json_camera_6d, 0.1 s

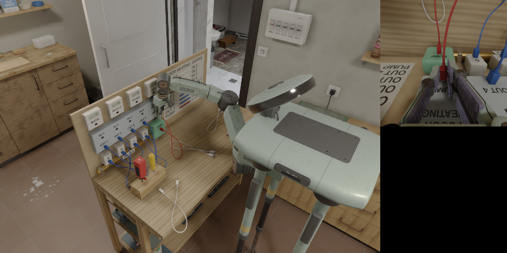R -181 -72 1572, -17 68 71, -63 48 -61, 13. Base. Camera 1919, 1 -79 -62
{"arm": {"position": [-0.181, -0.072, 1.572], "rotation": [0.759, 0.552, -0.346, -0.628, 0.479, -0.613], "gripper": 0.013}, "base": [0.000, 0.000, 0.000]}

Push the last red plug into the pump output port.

{"arm": {"position": [-0.186, -0.074, 1.575], "rotation": [0.760, 0.554, -0.341, -0.626, 0.478, -0.617], "gripper": 0.000}, "base": [0.000, 0.000, 0.000]}
